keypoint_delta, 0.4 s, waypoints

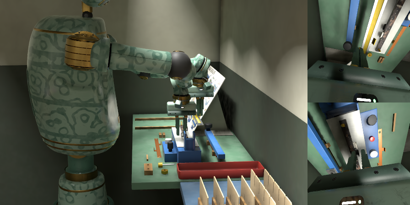R 103 514 1805, -1 100 0, -100 -1 -4, 16. L 192 475 1968, 0 100 0, -100 0 -4, 1. Base. Camera 1425, 0 21 98, 100 1 0

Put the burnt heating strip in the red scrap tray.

R500500500484500499515500501 L500500500504500500495500500 B500500500
